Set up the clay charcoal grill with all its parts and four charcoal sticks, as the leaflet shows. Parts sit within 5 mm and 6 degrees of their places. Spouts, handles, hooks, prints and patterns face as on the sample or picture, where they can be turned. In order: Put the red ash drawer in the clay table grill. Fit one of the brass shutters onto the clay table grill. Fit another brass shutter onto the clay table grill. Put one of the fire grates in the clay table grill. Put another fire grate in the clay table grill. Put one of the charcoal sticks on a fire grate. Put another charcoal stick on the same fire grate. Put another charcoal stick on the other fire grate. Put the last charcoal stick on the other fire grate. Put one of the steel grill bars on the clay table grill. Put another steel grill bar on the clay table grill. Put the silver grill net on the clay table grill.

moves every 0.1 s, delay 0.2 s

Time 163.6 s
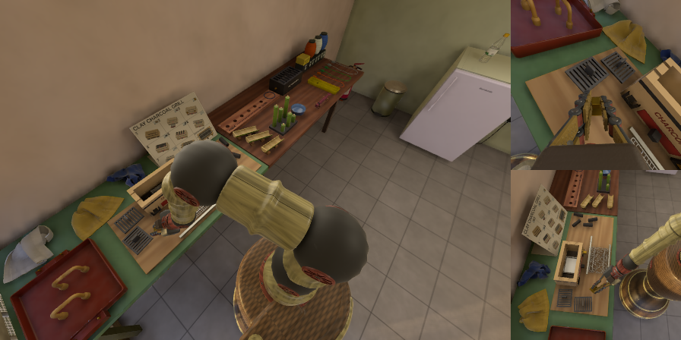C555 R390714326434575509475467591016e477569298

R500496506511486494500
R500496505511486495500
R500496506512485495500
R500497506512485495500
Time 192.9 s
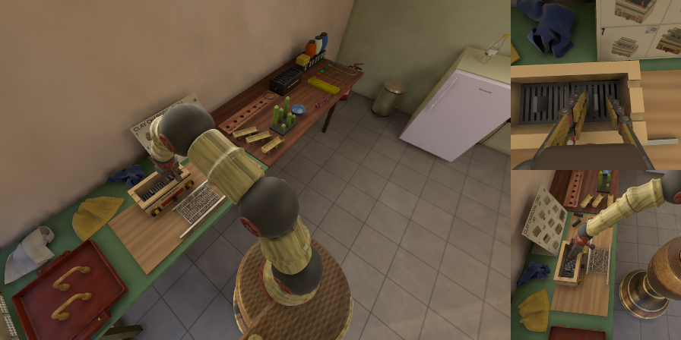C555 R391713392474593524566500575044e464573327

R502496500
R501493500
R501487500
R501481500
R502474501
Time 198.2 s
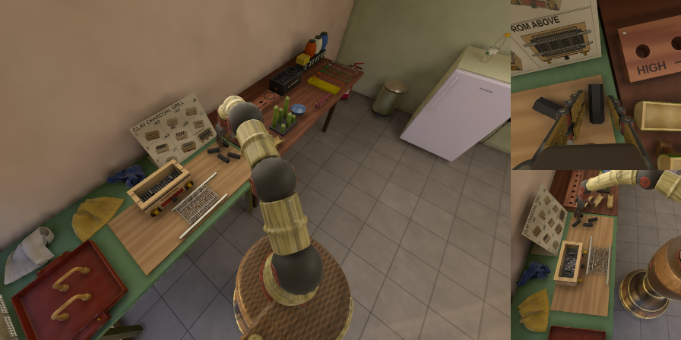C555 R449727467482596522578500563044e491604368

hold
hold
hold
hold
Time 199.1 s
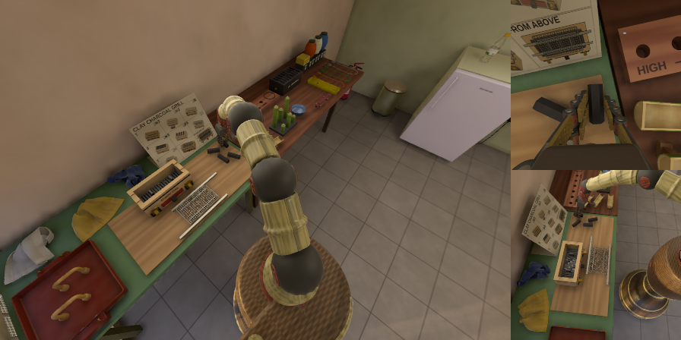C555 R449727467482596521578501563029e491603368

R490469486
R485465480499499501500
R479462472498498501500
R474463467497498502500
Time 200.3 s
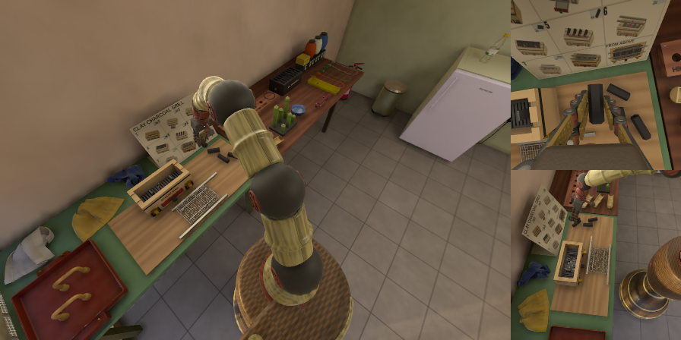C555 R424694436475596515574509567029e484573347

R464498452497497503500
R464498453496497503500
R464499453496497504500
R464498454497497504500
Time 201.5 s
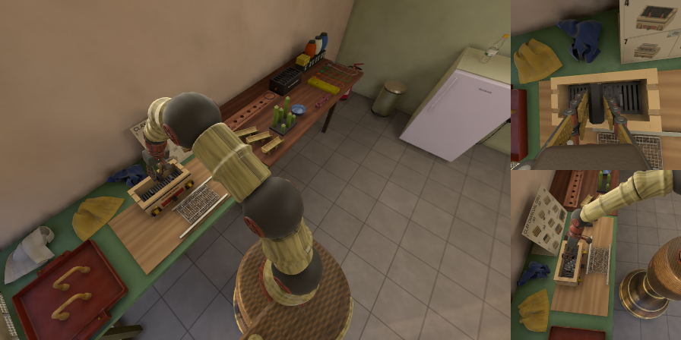C555 R381695383463593501564525573029e468567326

R501502499
hold
hold
hold
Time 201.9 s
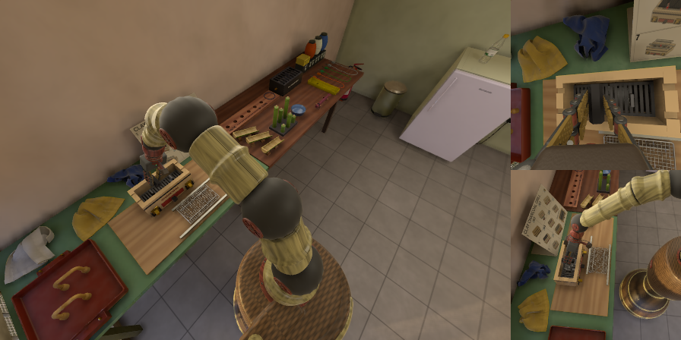C555 R378698380462592499563527573029e467569325

hold
hold
hold
R503498501
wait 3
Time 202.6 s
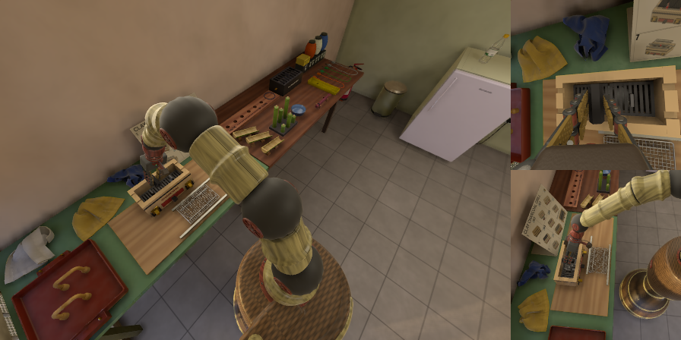C555 R379697380462592499563527573029e467569326

R501502500
R501507499
R500515498
R499520498501500500500
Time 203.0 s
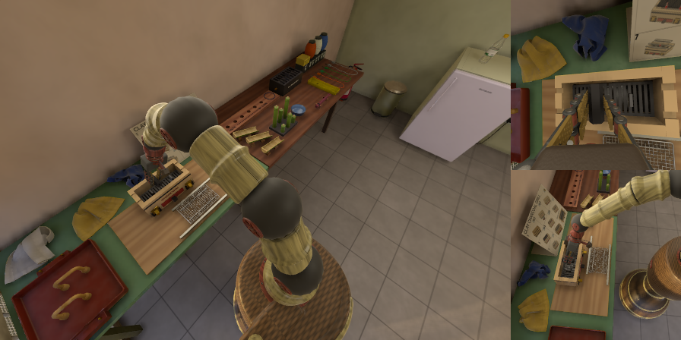C555 R379698380462592499563527573029e467569326

R499523498
R500523497
R500519497500501500500
R500513498
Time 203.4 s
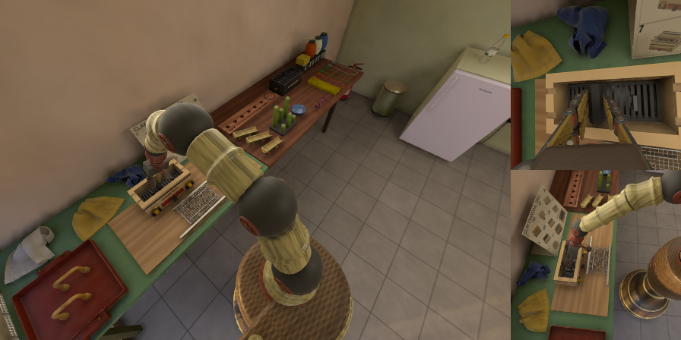C555 R378707380462593500563526573029e464573327

R500507498
R501503499
hold
R502499500
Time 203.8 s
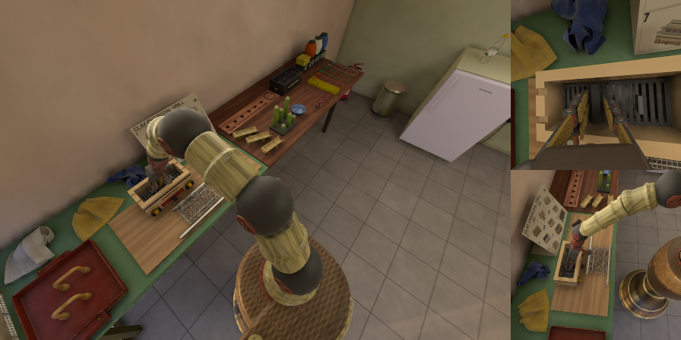C555 R377713379463593500564526573029e462577328

hold
hold
R501499500500500500510
R501499499500500500505
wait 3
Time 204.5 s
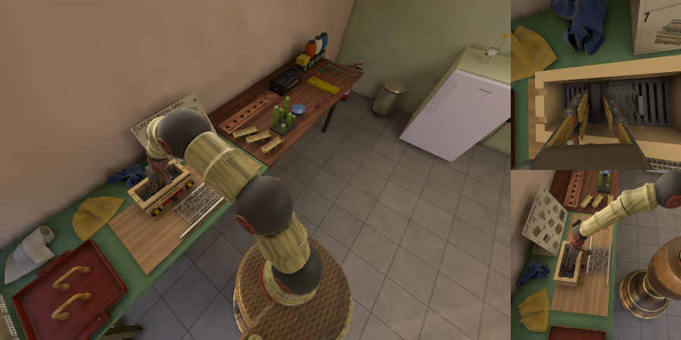C555 R377713379463593500564526573030e461578329

hold
R502496500
R502493501
R502487501
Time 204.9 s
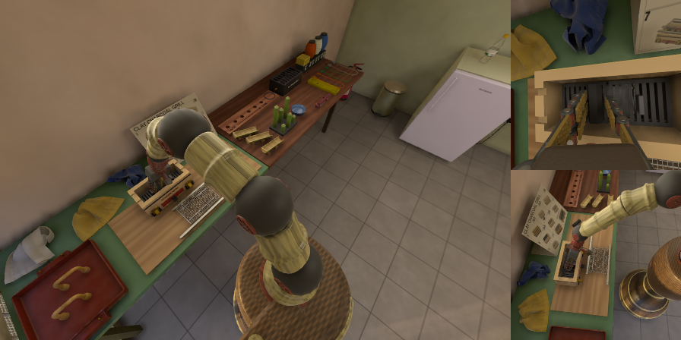C555 R377714379463593500564526573034e461578329

R502480501
R503473502
R504469503
R507469506
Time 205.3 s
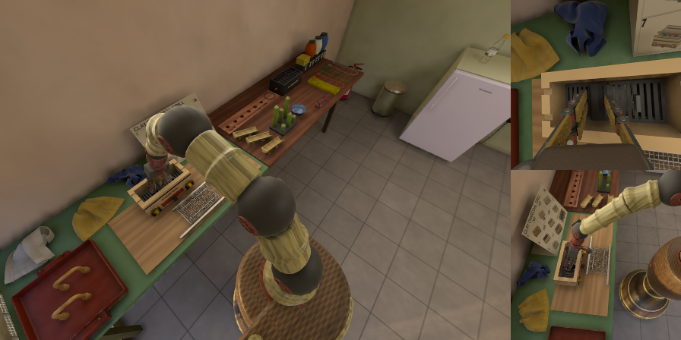C555 R378708379462593500564526573034e463575328

R513474511500499499500
R520481517500499497500
R527489524500499496500
R535497530500499494500
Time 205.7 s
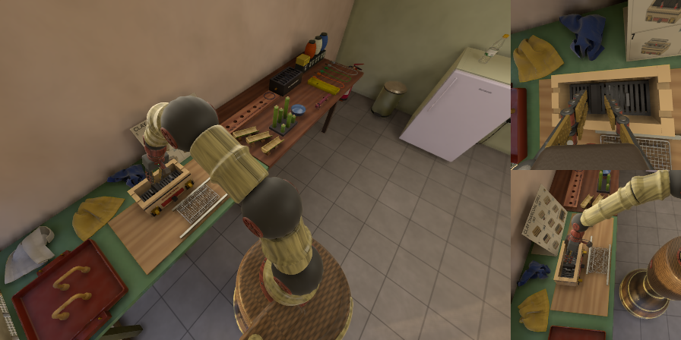C555 R381697383463593500563525573034e467569326

R541502535501498493500
R544503538501498493500
R545503538501499493500
R546503538501499493500
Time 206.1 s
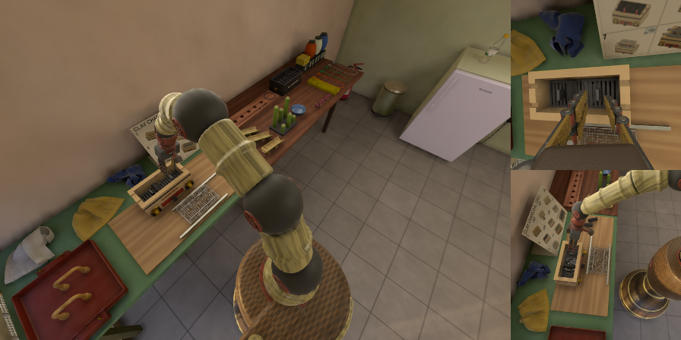C555 R396697395471596500564519575034e471568331

R545503538501498493500
R545503538501498493500
R545504538501499492500
R545504538501499492500
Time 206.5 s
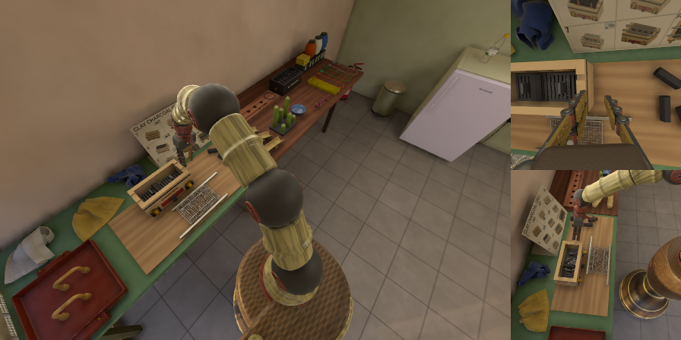C555 R414699410480598500563513576034e477571339

R544505538501498492500
R542508536501498493500
R540514534501498493500
R535518529501499494500
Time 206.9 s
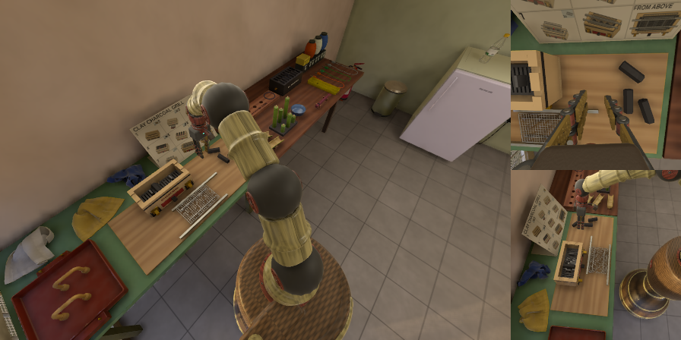C555 R432701426491600500563506578034e481575347

R528521523501499495500
R520518516501499497500
R512513509501499498500
R507507504
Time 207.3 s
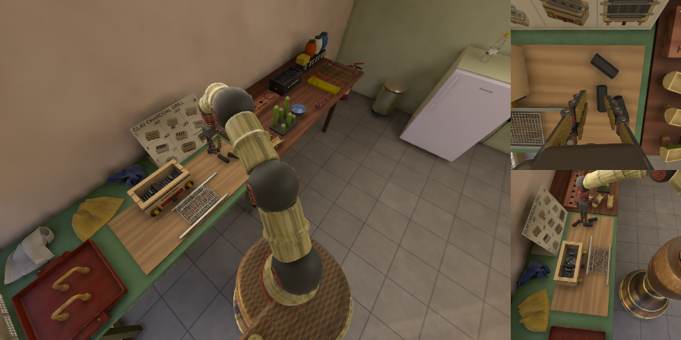C555 R445709437498600500562501579034e485584356

R503502501501500499500
hold
hold
R499498498
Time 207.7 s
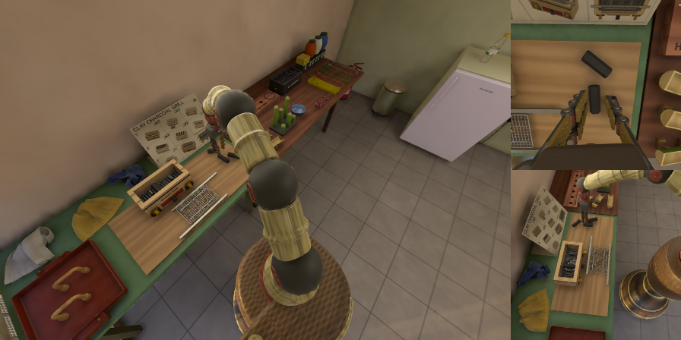C555 R448713440500600500561500579034e485587358

hold
hold
R499498498
R498498497
hold
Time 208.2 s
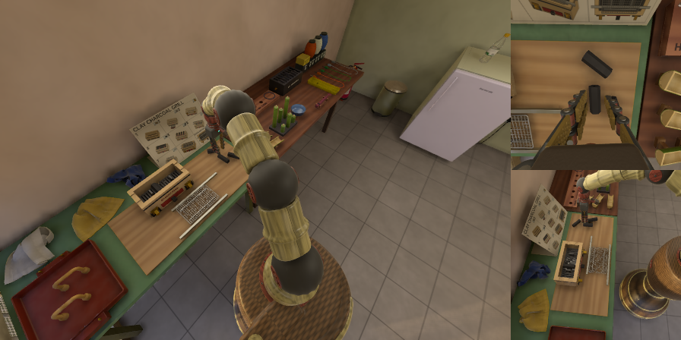C555 R448712439500600500561500579034e485587358

hold
hold
R501503499500500500512
R500510499
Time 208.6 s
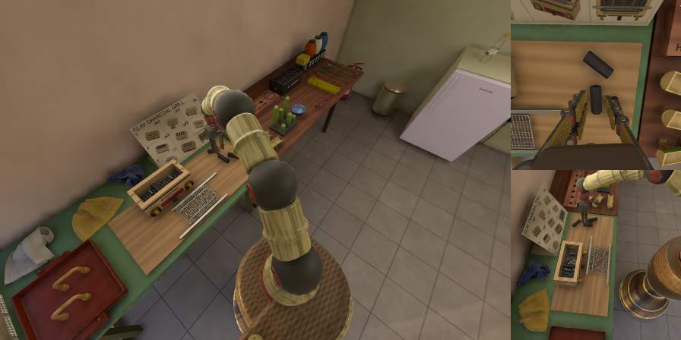C555 R447712439500600500561500579034e485587358

R500521498
R500526498
R501526498
R500520499
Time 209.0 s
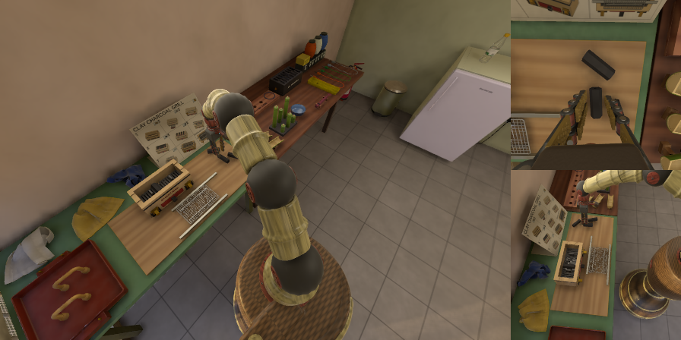C555 R447719439500600500561500579037e484590359

R500512498
R500506498
hold
Re498502505
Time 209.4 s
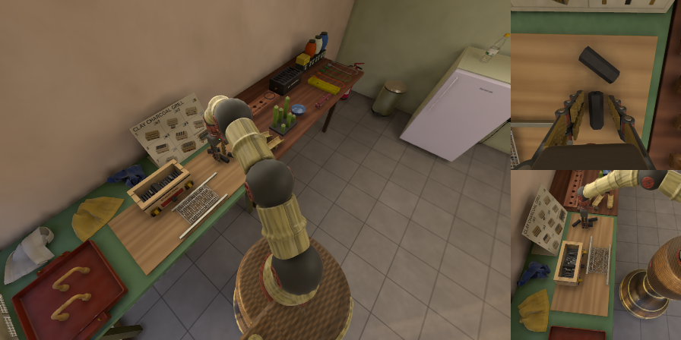C555 R447727439500600500561500579046e483596361

hold
hold
R501498498500501500478
hold
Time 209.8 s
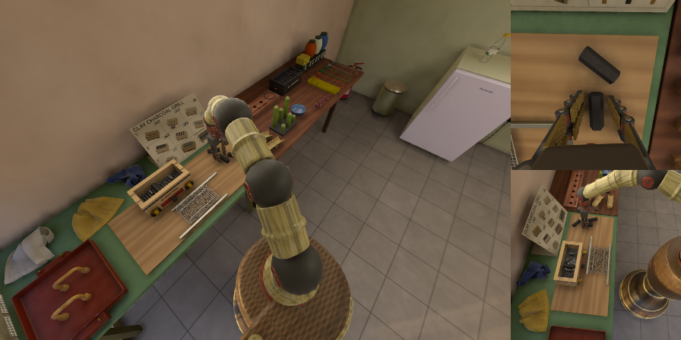C555 R447727439500600500561500579046e483595362

hold
R500498499
hold
hold
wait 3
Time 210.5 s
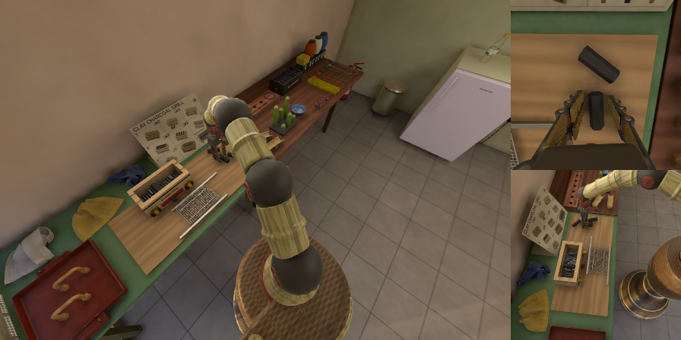C555 R447727439500600500562500579046e483595362

hold
hold
hold
hold
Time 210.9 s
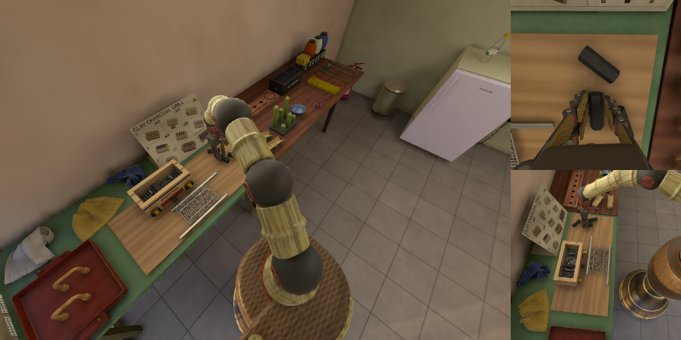C555 R447727439500600500562500579030e483595362

R500498499500500500494
hold
R500495499
R500491498
R498484497
R495477495500499501500
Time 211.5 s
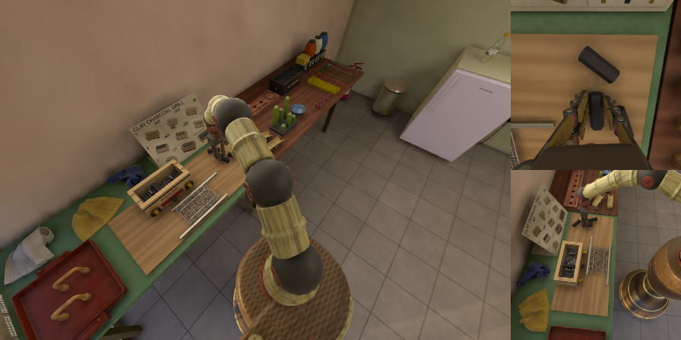C555 R447727439500600500562500579029e483595362

R489470490
R483466485499500501500
R476463479498500501500
R470462475497500501500
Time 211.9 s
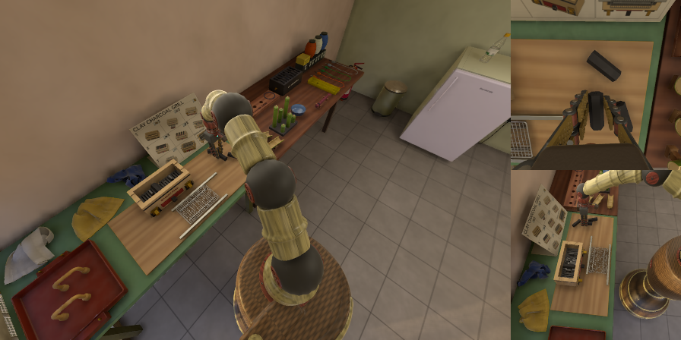C555 R444717436499600500561501579029e483590359

R467463471497500501500
R465465470497500502500
R464468469497499502500
R462473468496499502500
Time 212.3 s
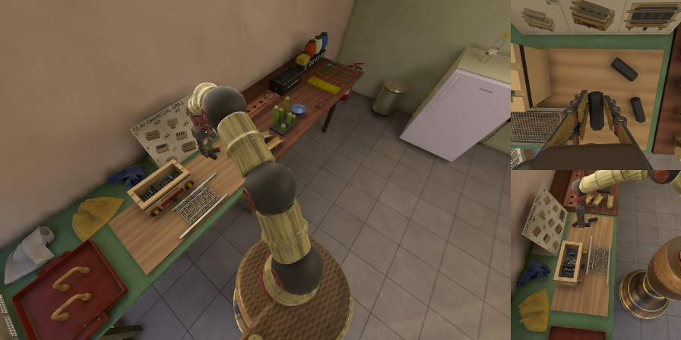C555 R432703426497600497561504579029e480580352

R460481466496500502500
R459487465496500503500
R458493463496500503500
R457497463496499503500
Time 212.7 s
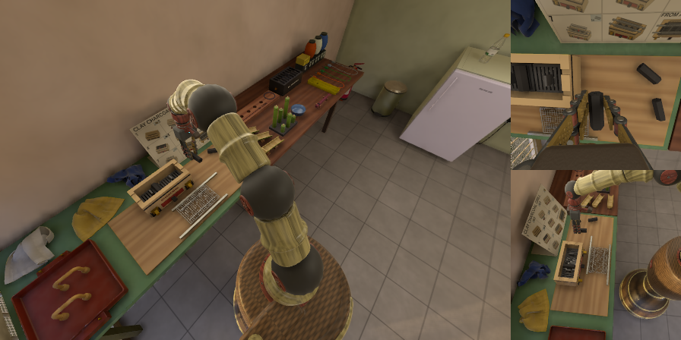C555 R416694414494600493561509579029e474574344

R457499463497499503500
R457499463497500503500
R457498463496500503500
R457498463496500503500
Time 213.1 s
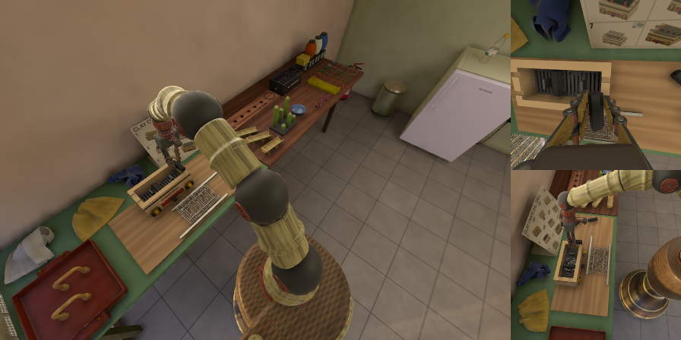C555 R398693399491599488559515579029e467574339

R457498463496500503500
R458498464497500503500
R462500466497499503500
R466503470497499503500
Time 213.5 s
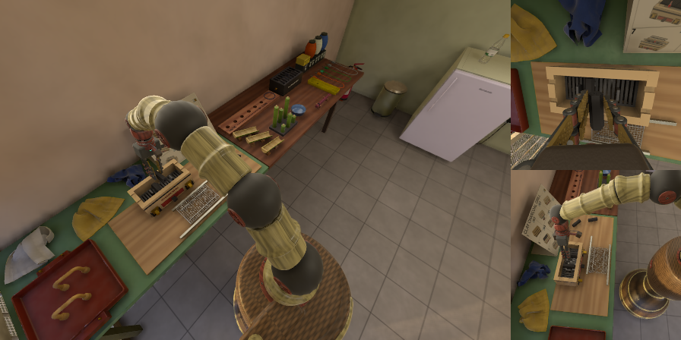C555 R379693384488598483559521578029e459577334

R474506477497500503500
R482506484
R492506491
R497504496
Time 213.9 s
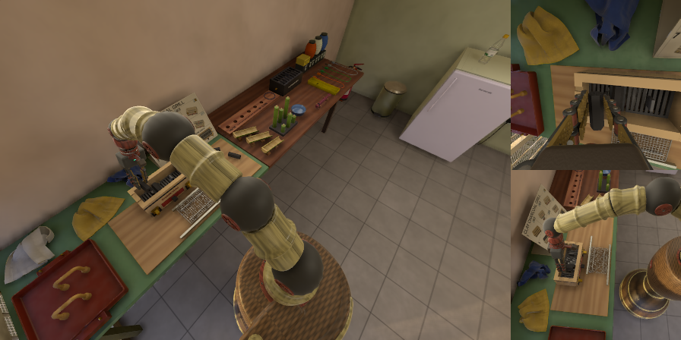C555 R366695373485597480558525578029e452581330

R500502499
hold
R502499500
hold
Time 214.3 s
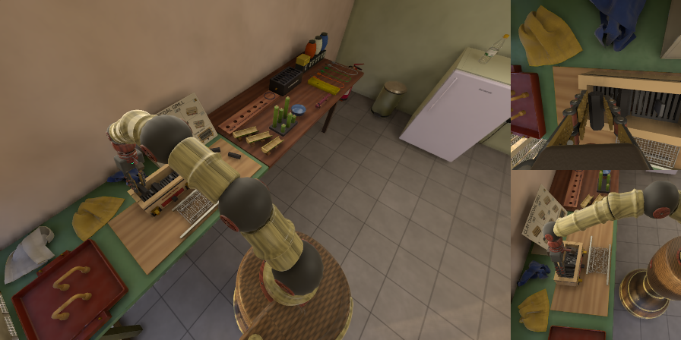C555 R364697371484597479558526578029e450583329

hold
hold
R502498500
R504498501
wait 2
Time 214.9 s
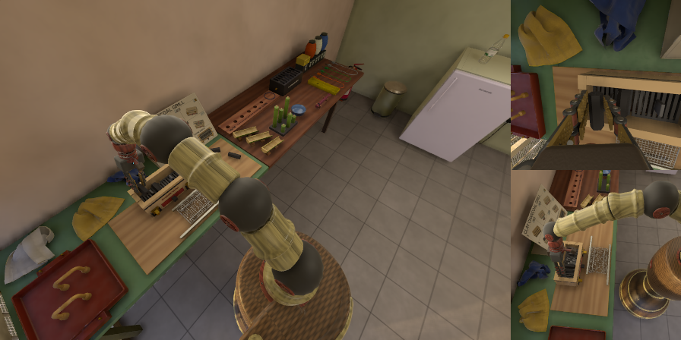C555 R364697371484597479558526578029e450583329

hold
R501500499
R501504499
R500509499
R500512500500500501500
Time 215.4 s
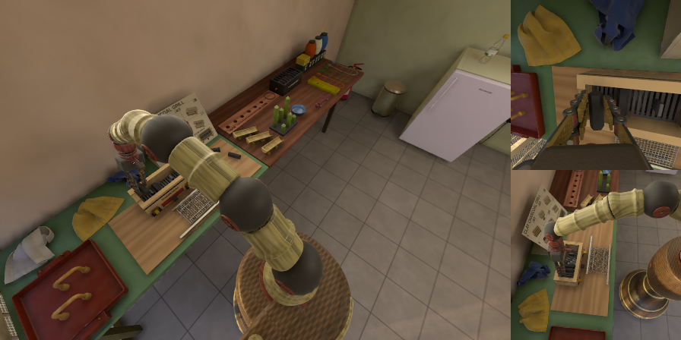C555 R364698372484597479558526578029e450583330

R500513500
R501511500
R501510499
R501509499
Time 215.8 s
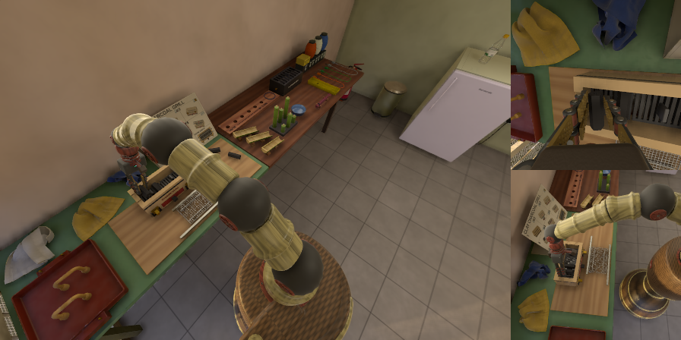C555 R364703372484597479557526578029e449585330

R501511499500501500500
R501512500500503500500
R501511499500503500500
R501509499500502501500
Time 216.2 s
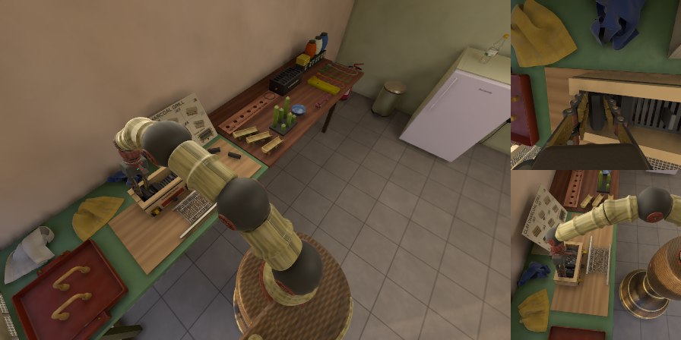C555 R364708371484597479558526577029e448588331

R502506499
R502503499500501500500
hold
hold
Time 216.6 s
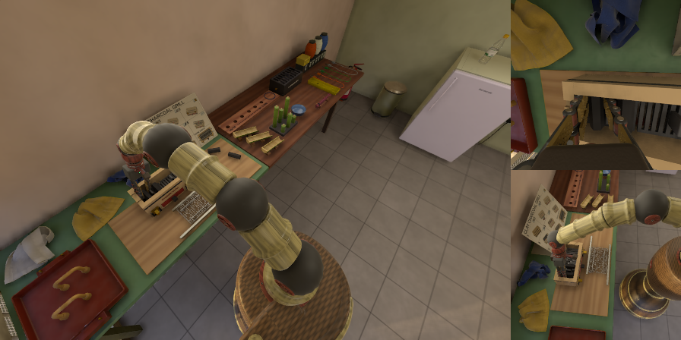C555 R364713371483596480560527575029e447590332

hold
R502499500500500500510
R502499500500500500505
hold
hold
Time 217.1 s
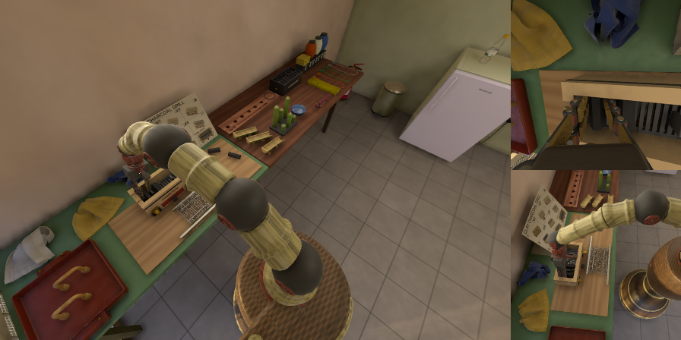C555 R363713371483596480561526575029e447591332

hold
hold
R501498499
hold
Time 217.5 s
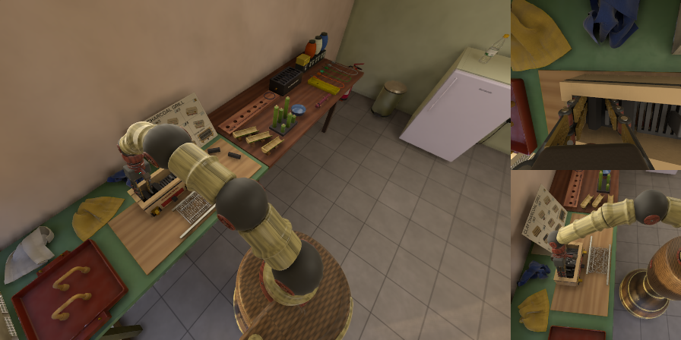C555 R363713371483596480561526575036e447591332

R502496500
R502493500
R502487500
R502481501
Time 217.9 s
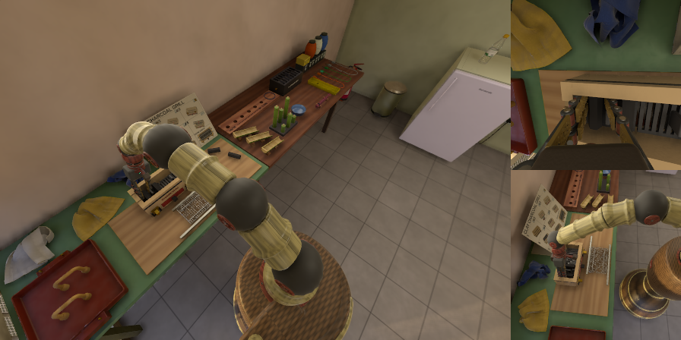C555 R364713371483597480561526575034e447591332

R502474502
R503469503
R507468505
R513472508501499500500
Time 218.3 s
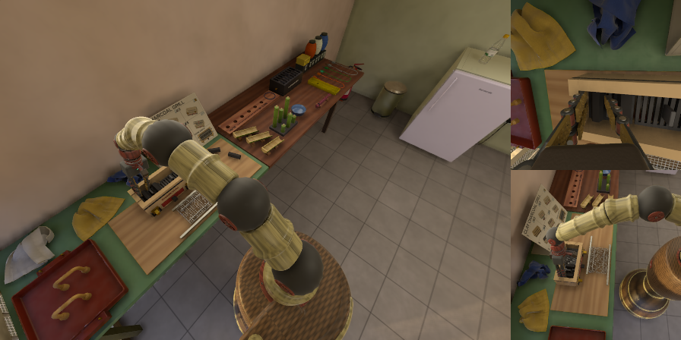C555 R364705372483597480561526575034e449587331

R521479513501498500500
R528487519502498499500
R536494525502497499500
R543500529503496499500
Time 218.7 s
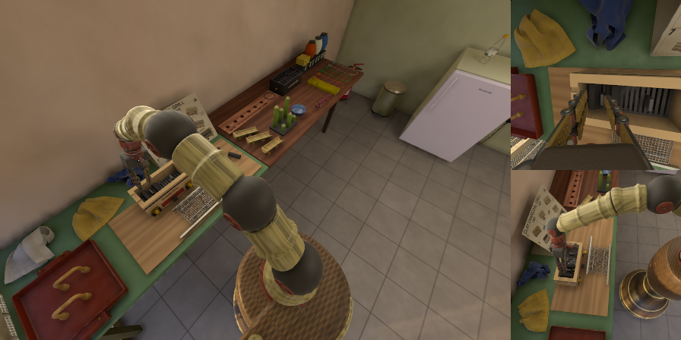C555 R370696376483597481559525576034e453580330

R548503531503496498500
R549502531503496498500
R548501532503495498500
R548501532504495498500
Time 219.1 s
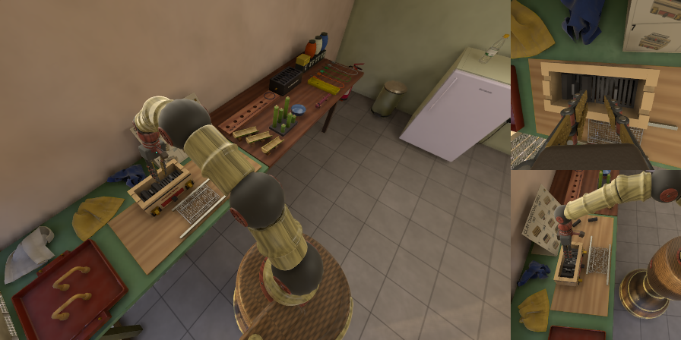C555 R387696387486598484556521580034e461576334

R548503532504495498500
R548503531503496498500
R548501532503496498500
R549501532504496497500
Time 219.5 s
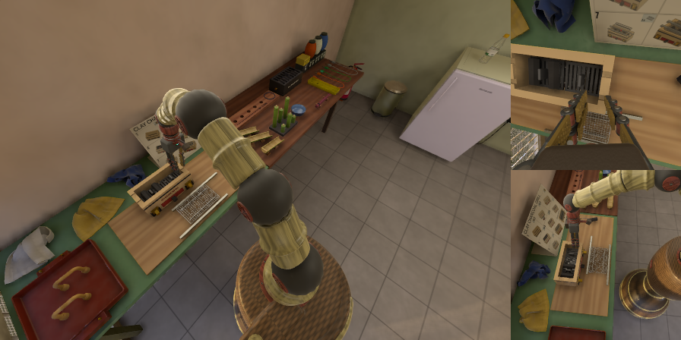C555 R406698401489599488551516585034e469574339

R549502532504495497500
R548502532503495498500
R548502532503496498500
R548502532504496498500
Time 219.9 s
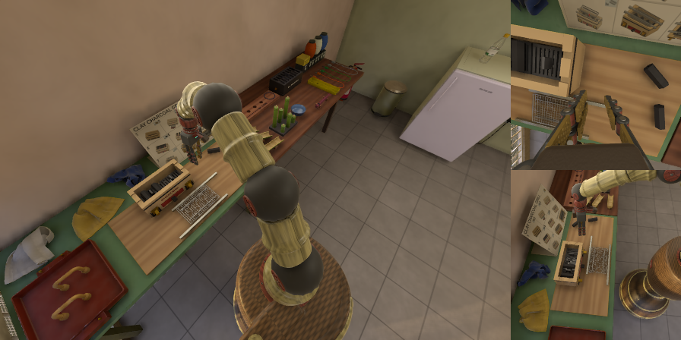C555 R426699414493599492545511588034e478573344

R548504531504496497500
R547506530503495497500
R544510529503496497500
R542514528503496498500
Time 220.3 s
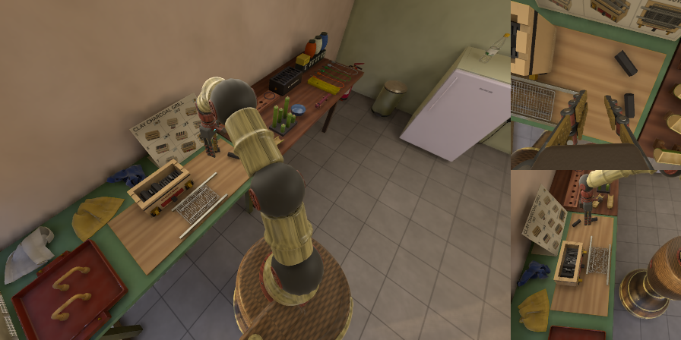C555 R445701427496600496540506591034e486574350

R537517524503496498500
R531519519503497498500
R522515514
R514511508502499499500
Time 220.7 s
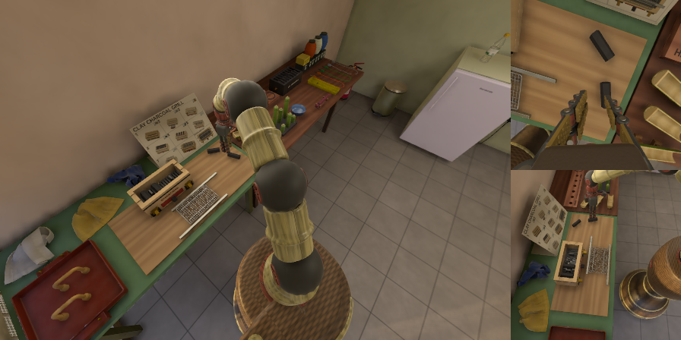C555 R462708438498600499535502594034e492579356

R508505504
hold
hold
hold
